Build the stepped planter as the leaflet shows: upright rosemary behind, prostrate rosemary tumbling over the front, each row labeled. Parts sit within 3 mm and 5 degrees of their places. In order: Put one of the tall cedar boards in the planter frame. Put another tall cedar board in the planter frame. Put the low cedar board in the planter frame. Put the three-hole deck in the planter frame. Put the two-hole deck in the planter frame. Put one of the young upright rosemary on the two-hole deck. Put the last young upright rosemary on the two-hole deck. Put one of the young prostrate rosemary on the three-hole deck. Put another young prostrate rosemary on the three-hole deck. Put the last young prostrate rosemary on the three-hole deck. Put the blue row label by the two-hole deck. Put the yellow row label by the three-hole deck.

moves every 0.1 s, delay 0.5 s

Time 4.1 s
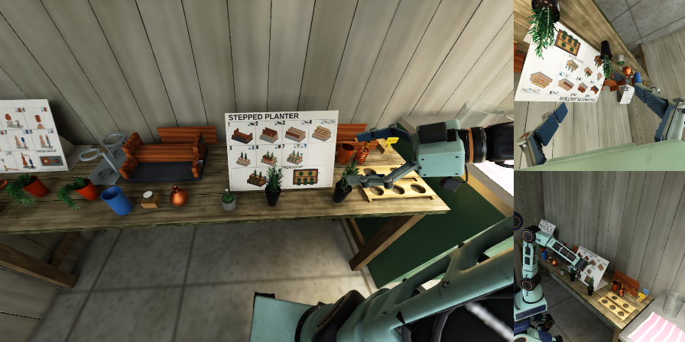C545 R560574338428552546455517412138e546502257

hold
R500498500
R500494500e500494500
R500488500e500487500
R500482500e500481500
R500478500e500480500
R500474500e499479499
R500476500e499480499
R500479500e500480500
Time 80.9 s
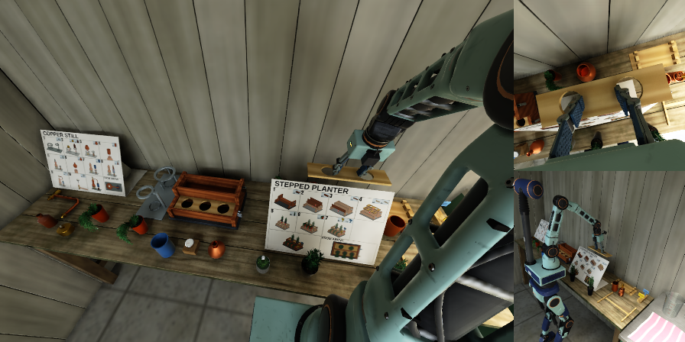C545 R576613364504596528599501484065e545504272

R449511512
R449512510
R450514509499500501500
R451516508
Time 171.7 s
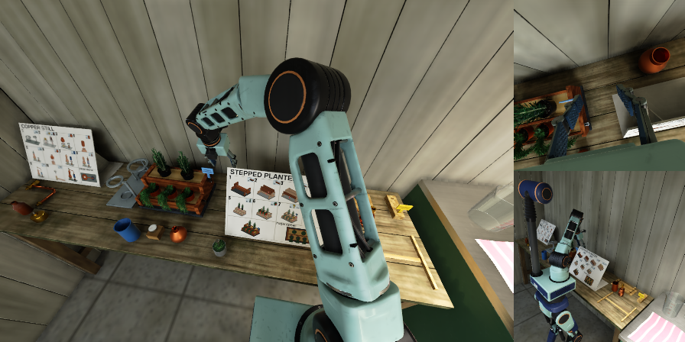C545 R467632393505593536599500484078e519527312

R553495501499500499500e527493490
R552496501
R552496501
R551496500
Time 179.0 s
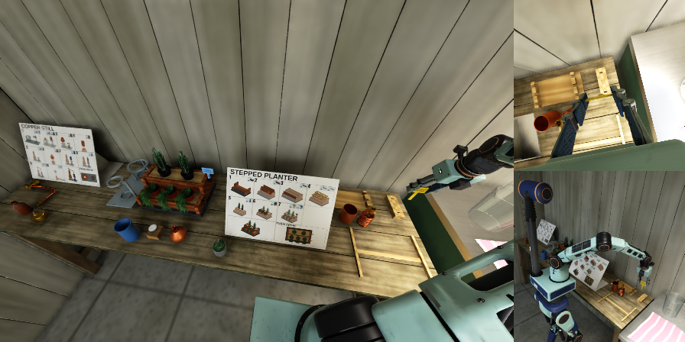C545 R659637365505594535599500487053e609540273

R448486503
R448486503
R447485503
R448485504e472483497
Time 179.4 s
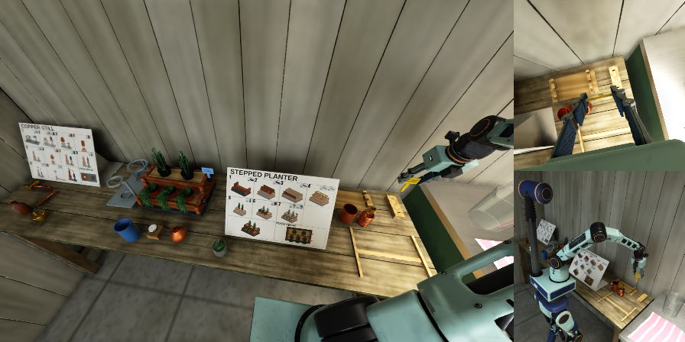C545 R639625367505594534599499486053e595524270

R449486504e473485497
R449486503e471486498
R447485503500501501500e469487498
R447485503e469489498
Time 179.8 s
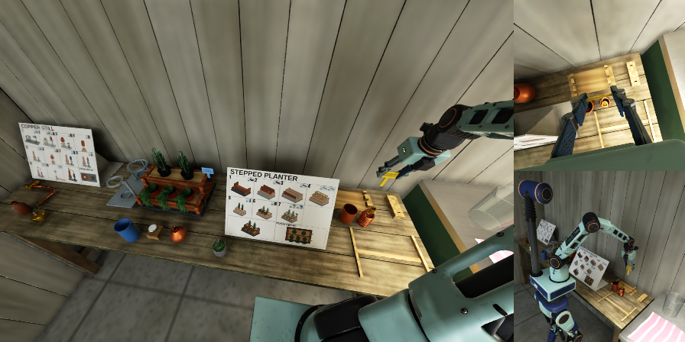C545 R619619368505594534599499486053e585517270

R448486504499500500500e472491498
R448488504
R448489503
R446489503
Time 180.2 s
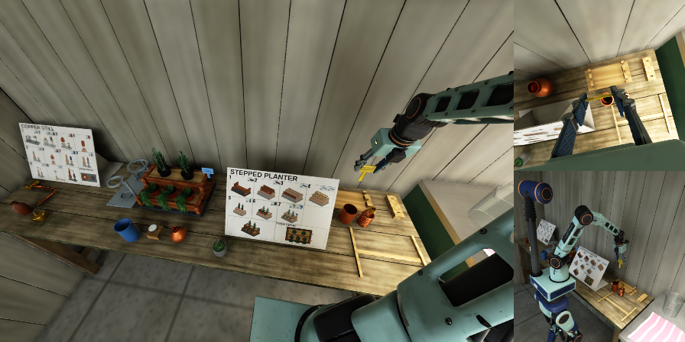C545 R596613370505594534599500486053e571509269

R446490503
R447493503500500500500
R447494503
R446494502
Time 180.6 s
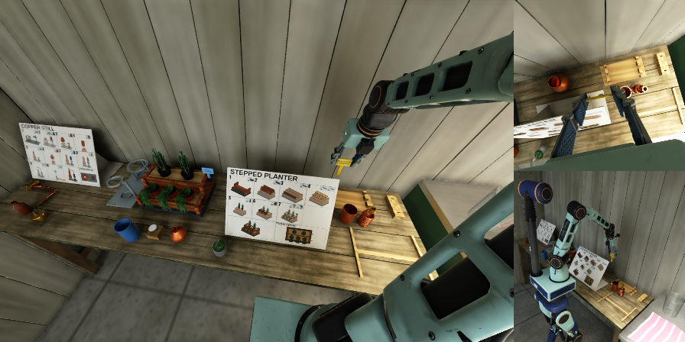C545 R573607371506594534599499485053e558505268

R446495503
R446497503
R445499503501500501500e501504516
R446500501
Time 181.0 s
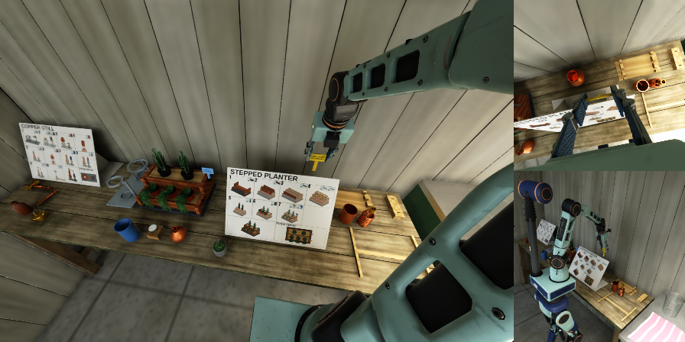C545 R550602372506594534599499485053e549503267

R446500501
R445501502
R446501502
R447501502
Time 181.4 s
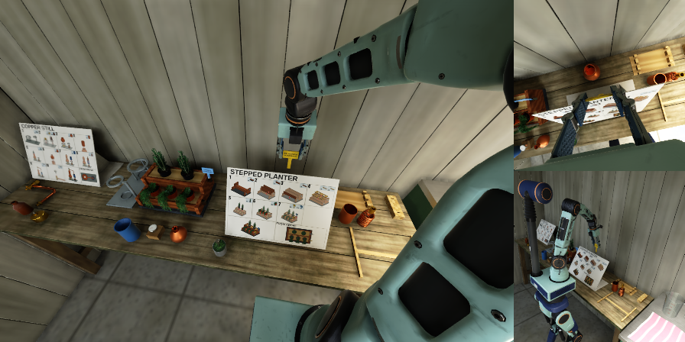C545 R526600373506594533599499485053e546504271

R446500501
R445501501e481514530
R444501501501501500500e478516531
R445501502
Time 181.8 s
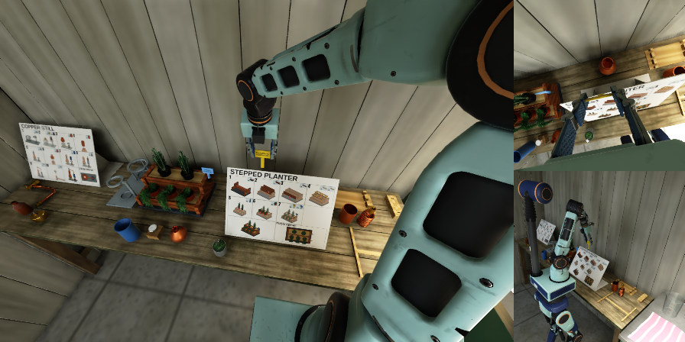C545 R502601373506594534599499485053e544506281

R446501501
R449501501
R456503501
R465513501
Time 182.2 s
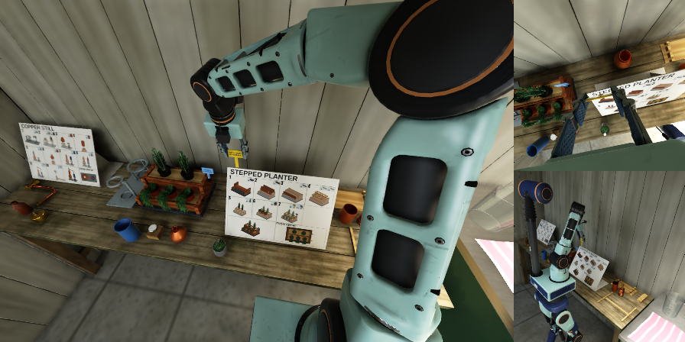C545 R478601373506594533599499485053e537512294

R472526501
R479540500e486518514
R485549500e489519515
R491553500500500501500
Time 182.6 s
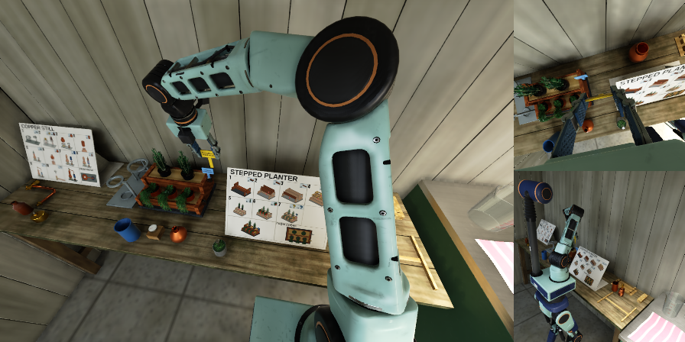C545 R455602374507594533599499484053e524520305

R495554500
R497553499
R498549499500499501500
R499540499e495516510
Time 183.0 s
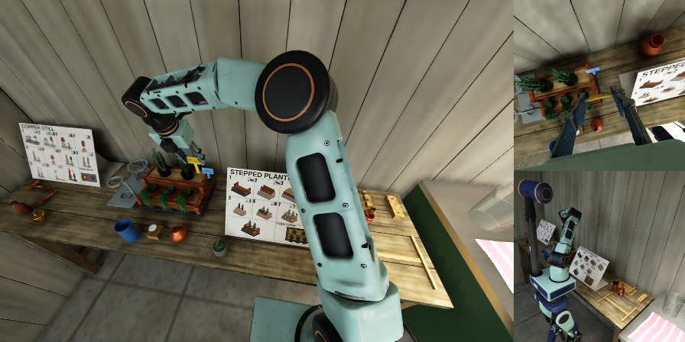C545 R442612374507594533599499483053e514528311

R500528499
R501516500
R501509500
R500503500
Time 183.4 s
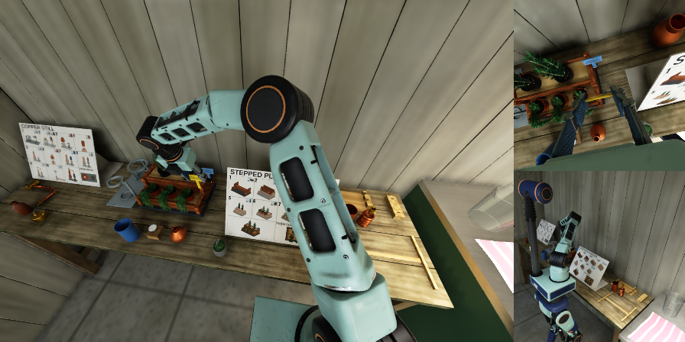C545 R439636374507594533599499483053e508536316

R500501500
hold
hold
hold
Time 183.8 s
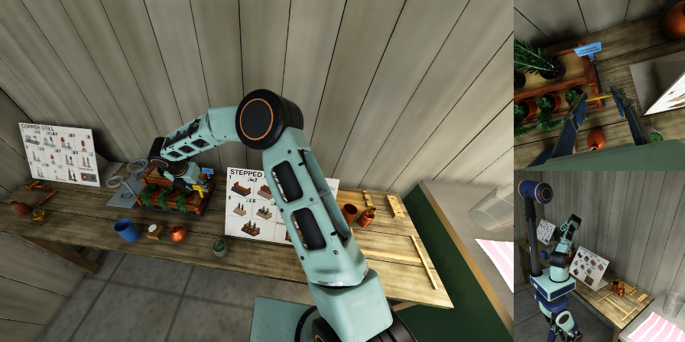C545 R439649374506594534599499484053e506542320

R500501500
R501503499499500501500
R501505499
R501506499
R500506499
R499505499
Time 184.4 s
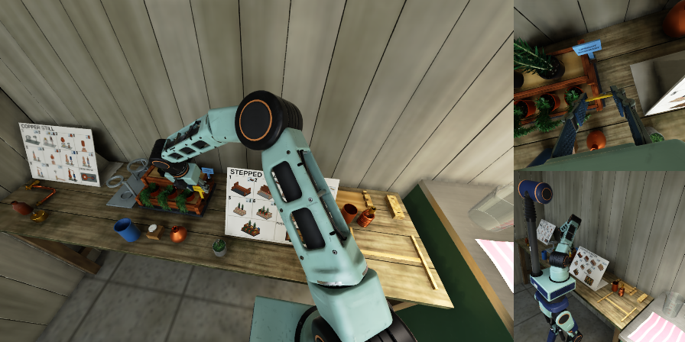C545 R439650374506594534599500484053e506542320

R500505500
R500505501
R500505500
R500505500
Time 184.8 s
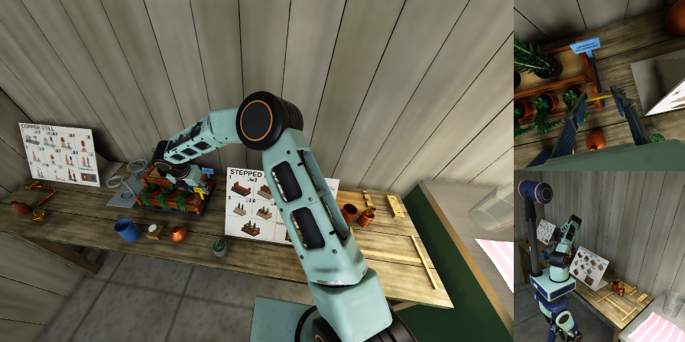C545 R439652374505594533599500484053e506542320

R500505500
R500505500
R500505500
R500505500
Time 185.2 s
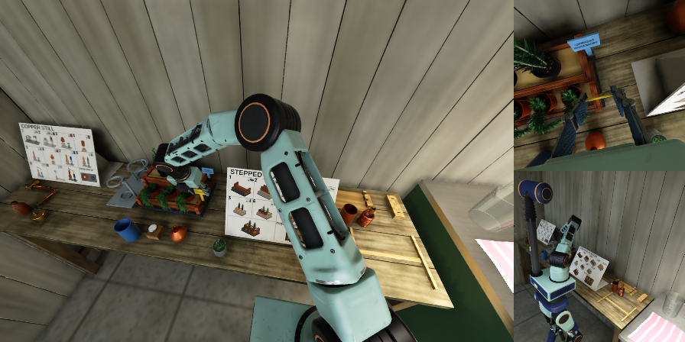C545 R439654374505594533599500484053e506544321

R500505500
R500505500
R500505500
R500505500
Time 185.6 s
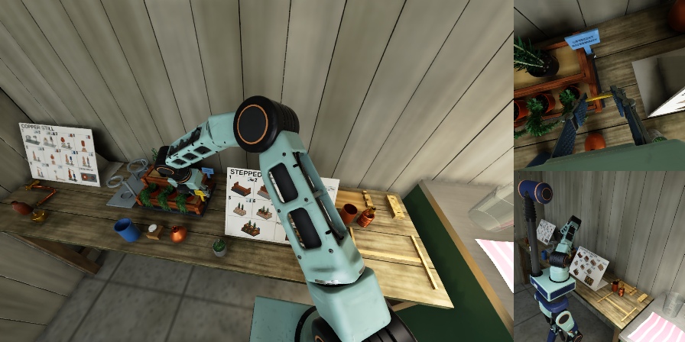C545 R439657374505594533599500484053e505544321

R500504500
hold
hold
R500501500500500500513
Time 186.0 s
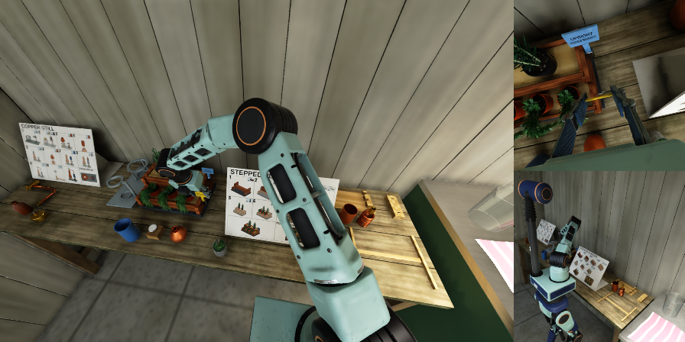C545 R439659374505594533599500484053e504545321

hold
hold
hold
hold
hold
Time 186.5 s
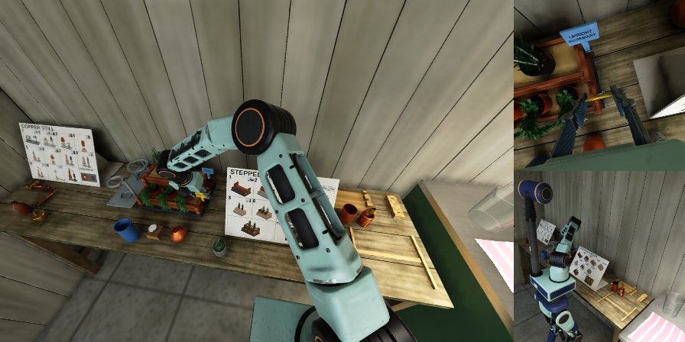C545 R439660374505594533599500484053e504546322

R500495499
R499486496
R499475491e507486494
R498464487e509481491
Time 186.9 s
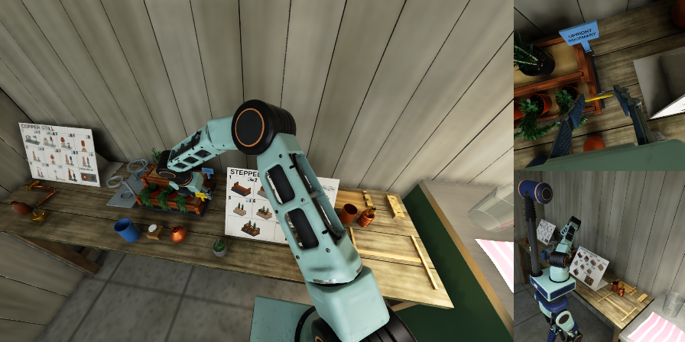C545 R439660373505594533599500484066e504546322

R497458484
R497457480
R497459477
R496463477
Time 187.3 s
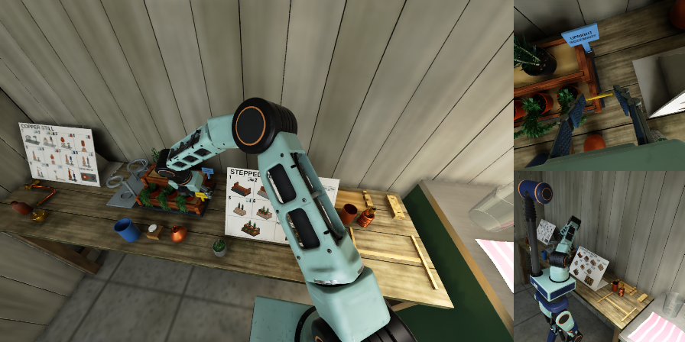C545 R439657373505594533599500484066e504544321

R496470481
R497478485
R499486491
R499492495
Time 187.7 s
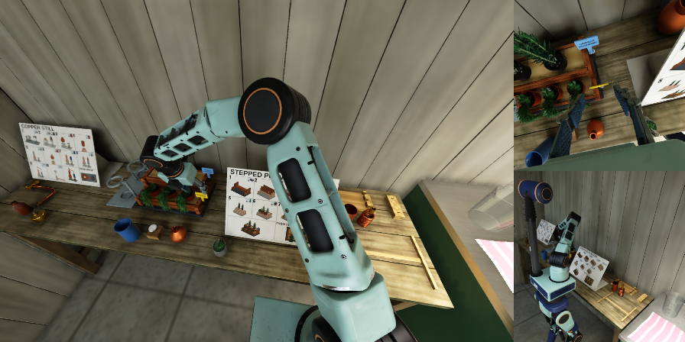C545 R438640366505594533599501484066e508535315

R499495498
hold
hold
hold
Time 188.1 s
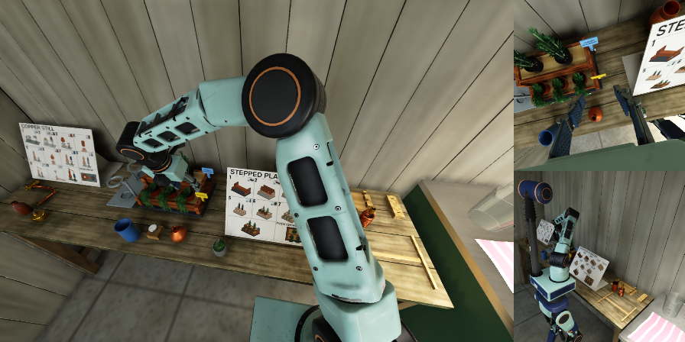C545 R436626357505594533599501484066e510526307

hold
hold
hold
hold
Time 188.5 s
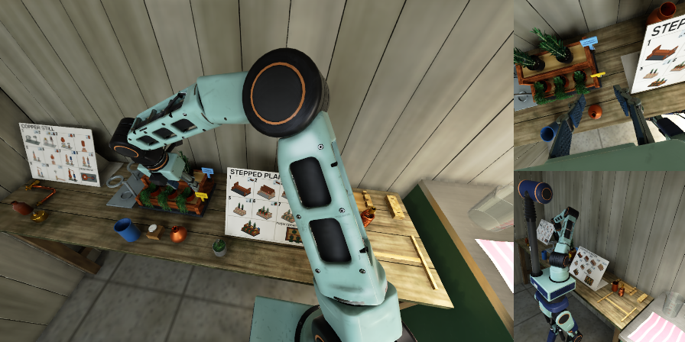C545 R436624356505594533599501484066e510525307

hold
hold
hold
hold
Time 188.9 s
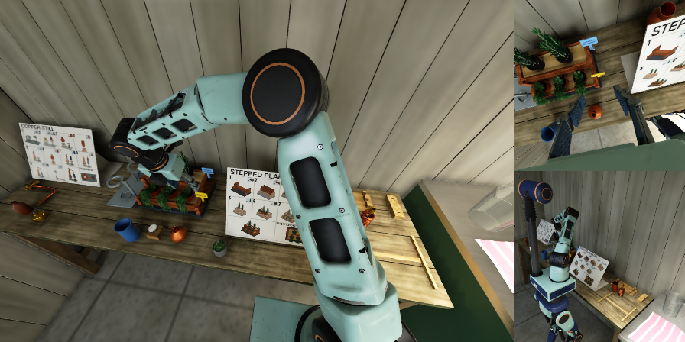C545 R436624356505594533599500484066e510526307

hold
hold
hold
hold
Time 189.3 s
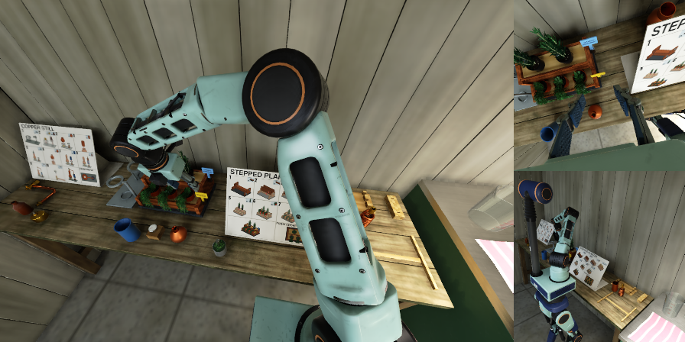C545 R436624356505594533599500484066e510526307

done
